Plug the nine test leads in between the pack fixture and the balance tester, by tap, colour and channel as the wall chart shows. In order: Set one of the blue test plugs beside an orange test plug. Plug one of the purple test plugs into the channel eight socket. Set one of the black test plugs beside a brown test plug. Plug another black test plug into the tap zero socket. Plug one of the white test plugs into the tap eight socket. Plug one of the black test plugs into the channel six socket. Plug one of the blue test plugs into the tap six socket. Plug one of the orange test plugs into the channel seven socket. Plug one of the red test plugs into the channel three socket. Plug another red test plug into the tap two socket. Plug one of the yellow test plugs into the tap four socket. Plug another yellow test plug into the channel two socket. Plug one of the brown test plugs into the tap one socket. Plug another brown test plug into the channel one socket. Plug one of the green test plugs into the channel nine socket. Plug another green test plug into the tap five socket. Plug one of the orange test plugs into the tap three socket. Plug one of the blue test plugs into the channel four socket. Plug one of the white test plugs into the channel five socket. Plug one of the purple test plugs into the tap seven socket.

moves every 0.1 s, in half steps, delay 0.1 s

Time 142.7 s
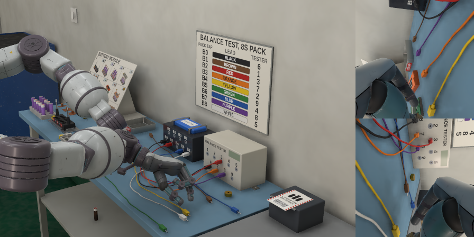C519 R505676587546561435585492552006t521539653i524577655m508554592e414610507 L427677702437562547446509416005t521460653i524424655m509445593e365591713

R498518510 L501530502
R500520500 L501522497e504522503
R501524497 L499516498e503522505
R501524497 L498516501
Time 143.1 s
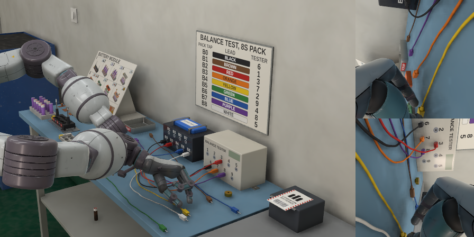C519 R504681588545561435585492551006t521539653i524577655m508554592e415612508 L427682702437561547446509416005t521460653i524424655m509445593e366596714

R503516501 L501512502500498500500
R499512498 L500510500
R500508496
R498506492 Lt503500501
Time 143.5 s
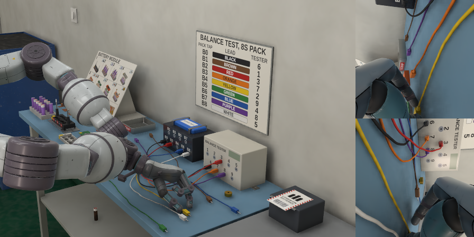C519 R504683587545561435585492551006t521539653i524577655m508554592e415612509 L428683702436561547447509416005t519460653i523424655m509445593e367597713

R499504489
R501504488t501500500
R504504489 Lt504501500i500500499
R504506491t502500501
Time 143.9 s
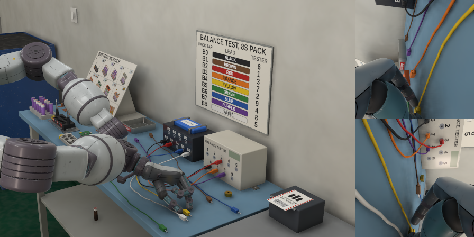C519 R504684585545561435585492551005t520540653i524577655m508554592e414613507 L428683702436561547447509416005t519460653i523423655m509445593e367597713

R505506493 Lt505501500
R504506494 Lt505501501
Rt504499500 Lt504500500
Lt503495499i501504499m500500499
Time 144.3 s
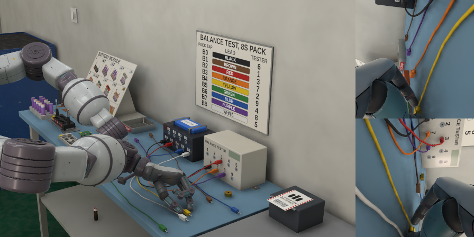C519 R505684585545561435585492551004t520541653i524577655m508554592e414613506 L428683702436561547447509416005t519460653i524423654m509445593e367597713

Lt503491498i501508498m500501496
Rt503501501i500498500 Lt503486496i502513496
Rt502504501i500495500 Lt503483494i503517494m500500496
Li503517494m500500496
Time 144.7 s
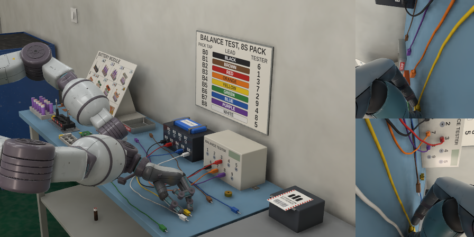C519 R505684585545561435585492551003t520541654i524575655m508554592e414613506 L428683702437561547447509416000t521453651i524426654m509446589e367597714

Rt502506500i501494500 Li503517494m500500496
Rt502507500i501493500 Lm500500496
Rt502506498i501495498 Lm500500496
Rt503513495i502488495m500500498 Lm500500496
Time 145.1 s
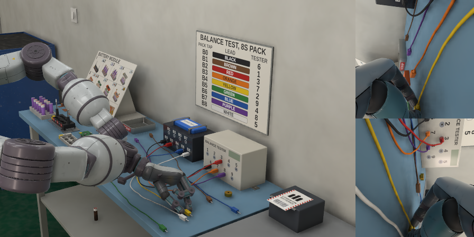C519 R505684585545561435585491552000t520545654i524573656m508554592e414613506 L428683702437561547447509416000t521452651i524426654m509446583e367597713

Rt504520492i504480491m500500496
Rt503521492i504477491 Lm500499497
Rm500500496
R500504500m500500496
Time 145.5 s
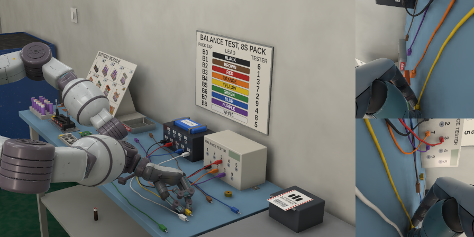C519 R505684585546561435585491551000t519547653i524572655m508554587e414613506 L428683702437561547447509416000t521452651i524426654m509445579e367597713

R501494502t504519493m500500496 L503494496
R498482505501498502500m500500496 L507480492498504501500
R498468514500490500500t504517495i504481493m500500496 L514468488498516501500t502489497i502515495m500499499
R496460522500480500500t503511497i502487496m500500496 L519466484500528500500t502495499i501508498e491480509
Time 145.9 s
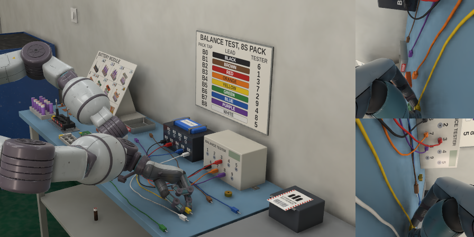C519 R505680586547561436584492554000t520546653i524572655m508554583e413612505 L429680701439561550442508419000t520453651i524427654m509445579e366594713

R495464525500472500500t503508498i502489497m500500496 L522472482499534498500t502497500i501505499e491494518
R497472526500470500500t503510497i501488496m500501497 L525480483499536498500t502494499i501506499e488504526
R500480527501468502500t503512496i502486495 L526486485500538500500t502491497i501508497e490508525
R501480529501468502500t503515495i502484494 L527488487500538500500t501489496i501510496e489512528
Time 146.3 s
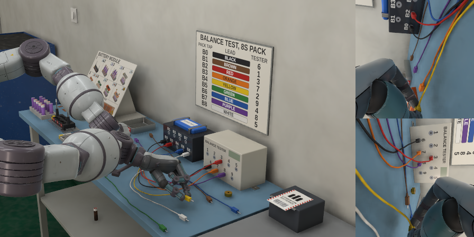C519 R505673593561561449568492573000t520545653i525571655m508555579e409612500 L436674697456561566421508439000t521455652i524427654m509444578e364594717

R500484527500470500500t503517494i502483493 L527492487500538500500t502488496i502512496e487510529
R501484529502470499500t504520494i503481493 L527492487500538500500t502486495i502514495e490502521
R503486528503468501500t504522492i503479492 L529494486499538498500t503484494i503516494e488486517
R504486530503468501500 L529496486499538498500e487484518
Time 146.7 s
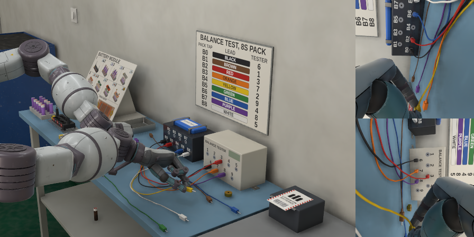C519 R505670600571561464551492586000t519546653i524571655m508555579e405613496 L443673695476561575407509463000t520454652i524428654m509444578e362594722

R504490530500468500500t505521493i504479492 L528498488499538498500i503517494e486498525
R505490529500468500500 L530496489499536498500t503484495
R505494529501468502500 L529500490500536500500
R508494530501468502500 L530500489500538500500
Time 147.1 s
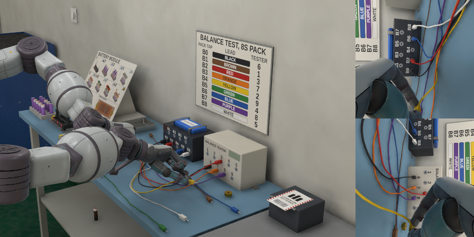C519 R506668606576561479532492594000t520546653i525572655m508555579e403612494 L450672693494561579401509485000t520454652i525428654m509444578e359593726

R508492530501468502500 L531502491497538499500
R508494530501470502500e499496498 L532502493497538499500e479488529
R509494531500470500500e504496504 L531502496497538499500e478486527
R509494531500468500500 L533502495497538499500
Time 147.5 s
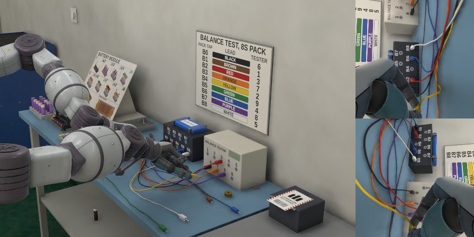C519 R508666613579561496511492599000t520546653i525572655m508555579e404611495 L457672691515561578401509513000t520454652i525428654m509444578e355590731

R511494530501470502500 L533504495497538499500
R510498529501472502500 L531506496499536498500
R510498524500474500500 L528506497499530498500
R510498520500480500500e506484508 L522506500498526501500e485500519
